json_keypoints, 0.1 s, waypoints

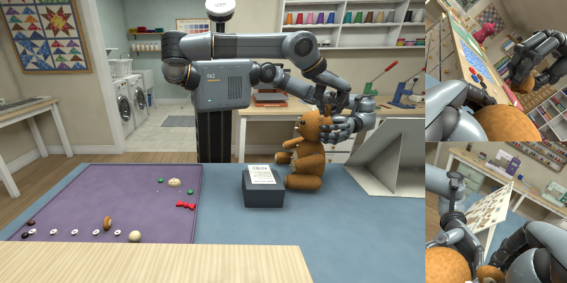R 553 199 287, -11 14 -98, 42 91 8, 10, tips 17 33 123, 25 61 125, 6 58 124, -14 43 56. L 502 227 215, -38 -92 -1, -92 38 2, 96, tips 16 20 119, 28 -93 126, 6 -98 126, -17 -92 122. Base. Camera 1067 -293 469, -88 22 -42, 24 97 -2
{"right": {"points": [566.0, 182.9, 405.1, 546.9, 185.9, 285.8, 559.2, 212.7, 288.1], "thumb": [16.9, 33.2, 123.3], "index": [24.7, 60.7, 125.0], "middle": [5.6, 57.8, 124.0], "ring": [-13.6, 43.0, 56.1]}, "left": {"points": [547.7, 338.3, 217.0, 448.2, 249.6, 216.4, 555.4, 205.3, 214.1], "thumb": [16.3, 19.8, 119.1], "index": [27.8, -93.2, 125.8], "middle": [5.6, -98.4, 126.1], "ring": [-16.6, -92.2, 121.6]}, "base": [0.0, 0.0, 0.000]}

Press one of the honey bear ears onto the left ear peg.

{"right": {"points": [566.3, 182.9, 405.4, 549.1, 190.3, 286.4, 557.5, 208.4, 288.0], "thumb": [21.8, 65.5, 109.2], "index": [22.8, 40.1, 116.0], "middle": [5.6, 43.1, 116.0], "ring": [-13.4, 42.1, 57.0]}, "left": {"points": [548.1, 338.1, 216.7, 454.0, 247.3, 215.9, 549.8, 207.4, 214.0], "thumb": [17.3, -15.6, 126.3], "index": [26.9, -63.6, 124.5], "middle": [4.6, -83.4, 126.1], "ring": [-19.6, -88.1, 121.7]}}
